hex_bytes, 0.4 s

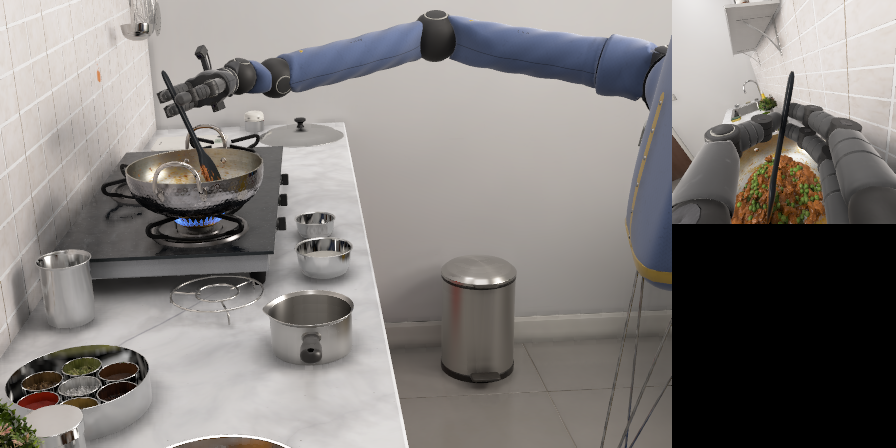R -315 328 1734, -35 1 -94, -89 31 33, 0, tips 0 -13 176, 15 12 177, -15 9 178. Base. Camera 658, -1 32 95, 100 4 0

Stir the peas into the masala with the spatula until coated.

A2C9369067FF7FD7A1FFF800800800800800800800800800800800800
